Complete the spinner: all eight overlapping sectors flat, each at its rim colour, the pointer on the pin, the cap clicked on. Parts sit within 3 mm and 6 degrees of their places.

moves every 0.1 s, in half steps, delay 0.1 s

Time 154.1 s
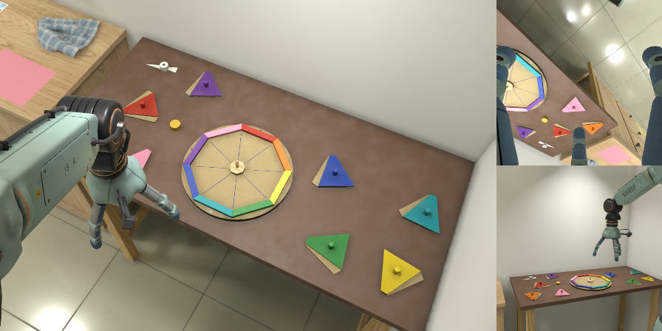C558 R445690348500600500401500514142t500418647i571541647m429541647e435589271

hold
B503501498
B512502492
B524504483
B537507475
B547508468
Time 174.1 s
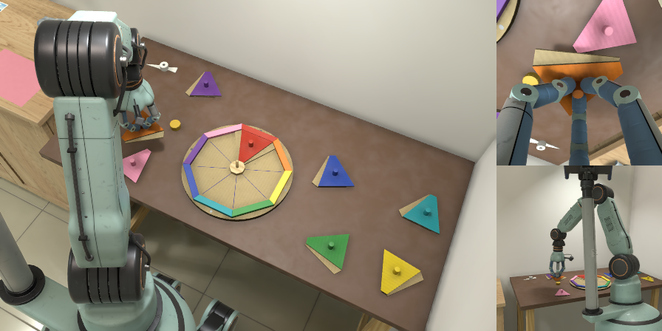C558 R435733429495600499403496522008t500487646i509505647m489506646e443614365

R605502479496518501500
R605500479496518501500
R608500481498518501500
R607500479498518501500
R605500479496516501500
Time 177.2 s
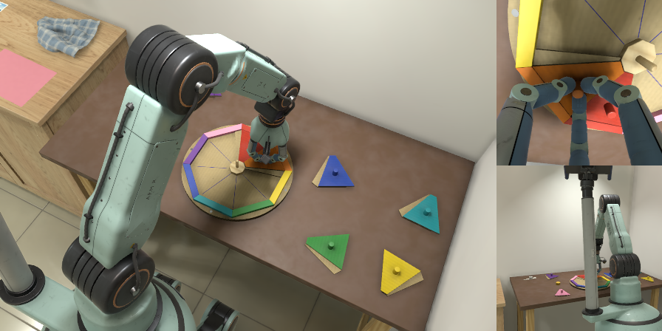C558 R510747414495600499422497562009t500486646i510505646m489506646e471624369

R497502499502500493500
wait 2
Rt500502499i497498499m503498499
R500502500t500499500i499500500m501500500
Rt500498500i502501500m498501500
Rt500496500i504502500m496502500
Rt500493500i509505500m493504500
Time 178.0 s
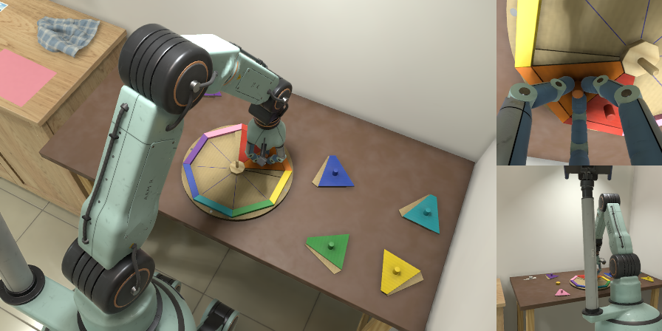C558 R509748414500600501422499562012t500485646i511506647m488507646e469623368

R500500500i508505500
Rt500497500i505504500
hold
hold
R500494500
R500484500
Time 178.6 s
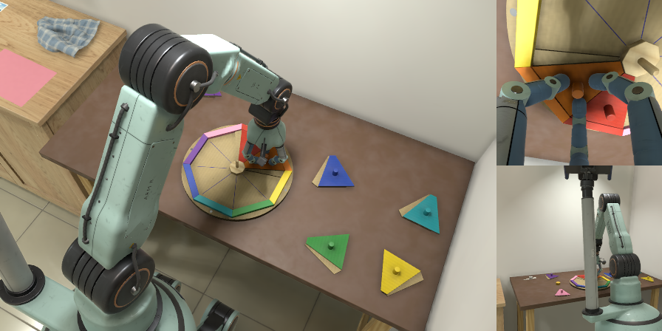C558 R509748414500600501422499562027t500479646i519511647m482510646e470623368

R501466497
R507454491
R523454475
R541466460500502500500
R558482443
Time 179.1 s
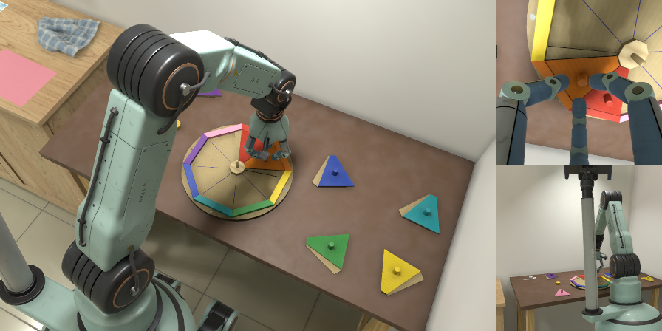C558 R512738410500600501422499562027t500479646i519511647m482511646e467618362

R567494432498502501500
R570500428t500500501
R570502428499502498500
R570500428499504498500
R570500428
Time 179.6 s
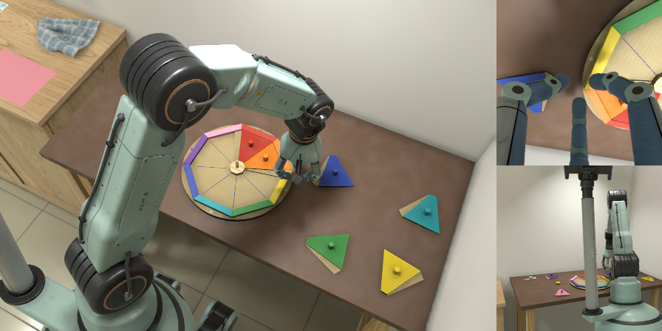C558 R530736391499600501423499564027t500479647i519511647m482511646e474619357

R571500426
R570500428497502499500
R568500429
R570502428499502498500
R570500428500504500500
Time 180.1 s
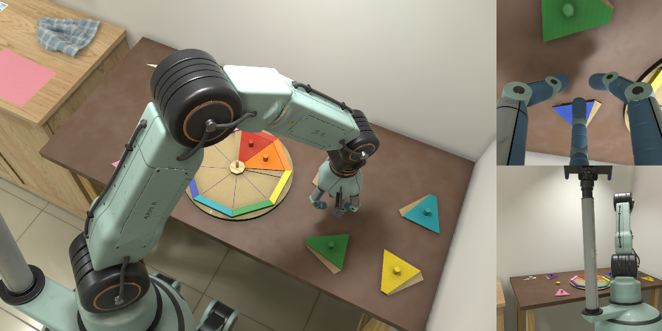C558 R549736371500600500424499565027t500479647i519511647m482511646e484622351

R572500428
R570500428499502498500
R568502429499502498500
R568506429497502499500
R567512432497502499500
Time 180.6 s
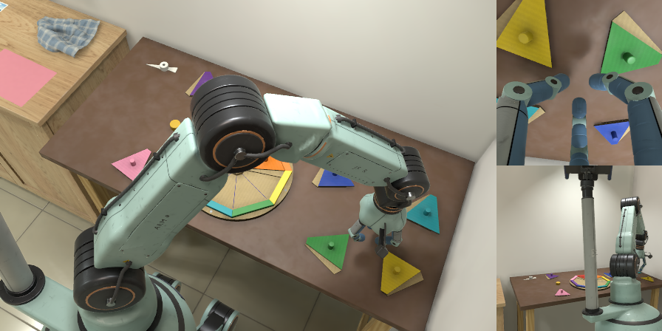C558 R566736353499600501426499567027t500479647i519511647m482511646e494627346

R554522444499502498500
R538528459
R520522478
R508512493
hold
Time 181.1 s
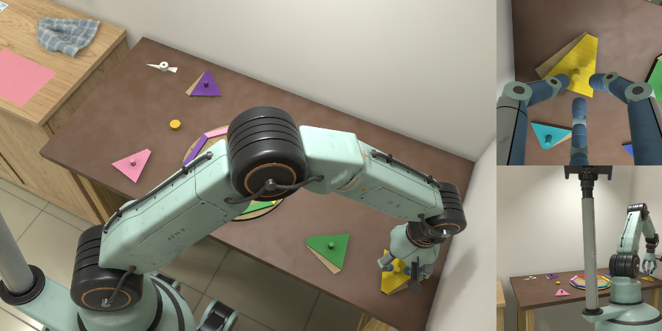C558 R579741340500600500427500568027t500479647i519511647m482511646e504635340

hold
hold
R501506502
R503512501
R503520501
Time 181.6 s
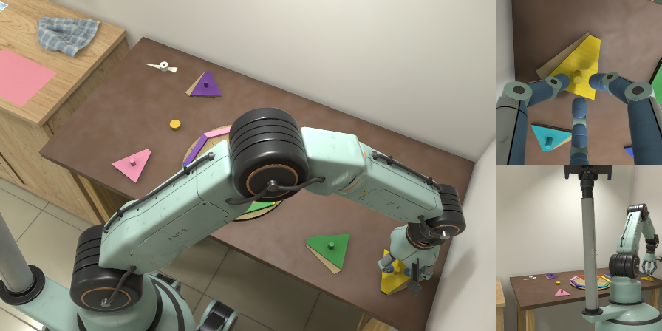C558 R579743340500600500427500568027t500479647i519511647m482511646e505636340

R503526501
R501526502
R501522502t500506500i496497500m504498500
R500514500
R500508500t500506500i496497500m504498500
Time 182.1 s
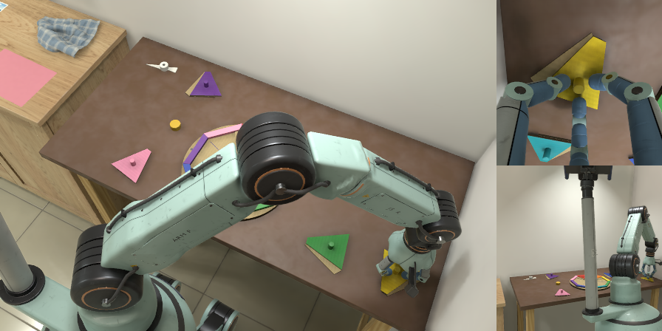C558 R580749340500600500427500568021t500483647i516509647m484509647e508639341

R500504500t500506500i495497500m504497500
Rt500506500i495498500m504497500
Rt500506500i495498500m504497500
Rt500501499i499500499m505498500
Rt500503499i498498499m501500500
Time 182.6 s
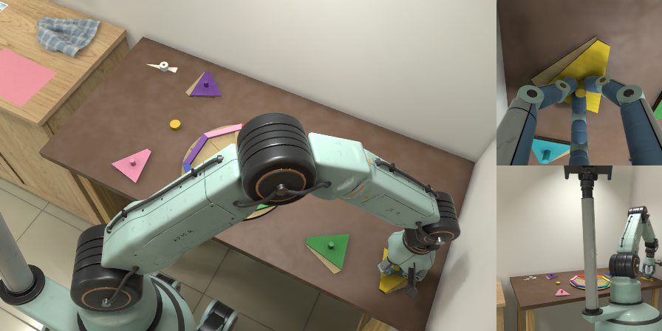C558 R580750340500600500427500568010t500489648i512508648m488507647e508639341

Rt500506497i494495496m505497497
Rt500509496i489493495m508495495
Rt500507497i491494496m507496496
hold
hold
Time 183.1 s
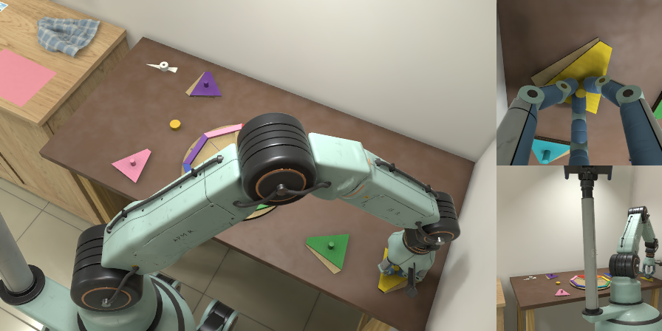C558 R580750340500600500427500568008t500490647i511507647m489506647e508639341

R500496500
R500486500
R498464501500502500500
R493444505500504500500
R477436519501512502500
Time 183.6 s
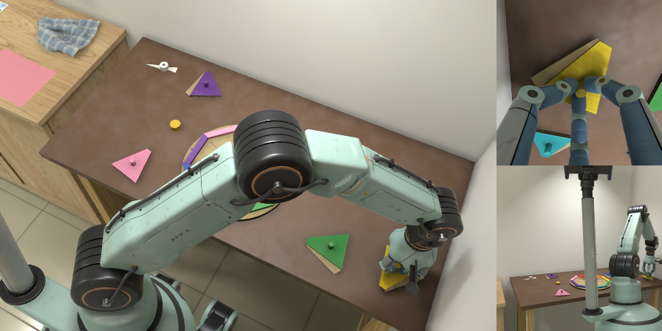C558 R580744341500600500427500569008t500490647i511507647m489506647e506637341

R459438534501522504500
R442454546501530504500
R432474554499536504500i491494495m508497496
R429490557499538504500i492494495
R427498558501538504500t500507496i491493494
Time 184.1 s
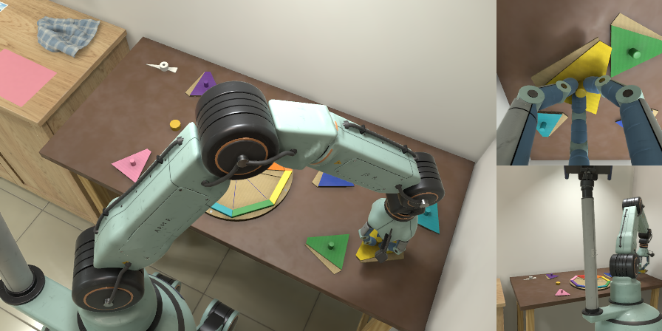C558 R566733352498600501447498585008t500490647i511507647m489506647e494627344

R427500558502538506500t500508496i490493494m509496495
R427500558500538506500m510495495
R431500556500538506500t500508496
R429500557500538506500
R427500558500538506500
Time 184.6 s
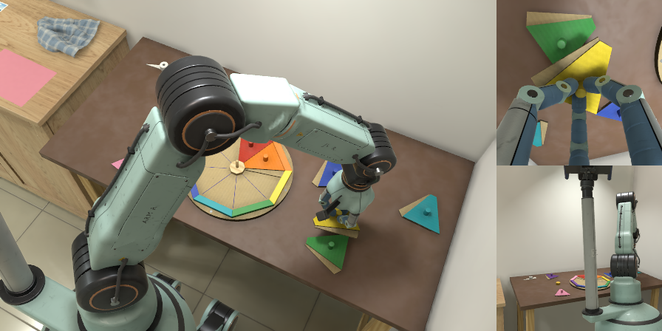C558 R544733369494600502484497599008t500490647i511507647m489506646e480619350

R429500557499538504500
R427500558499538504500
R428500555500538506500
R427500558500540506500
R429498557498538507500
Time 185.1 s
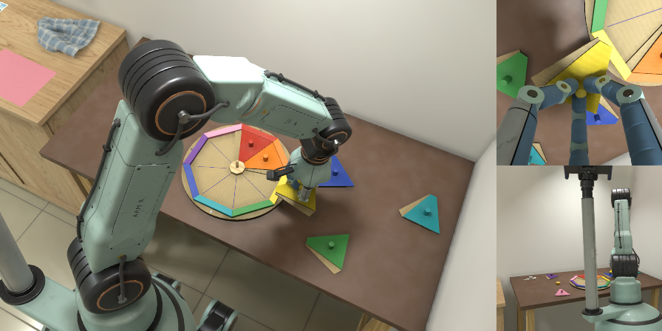C558 R525733385491600504520498598008t500490647i511507647m489506646e470616353

R429500557498538507500
R432504554498536507500
R443516544499530504500
R461530533499522504500
R478540516t500507497i491494495m508497495
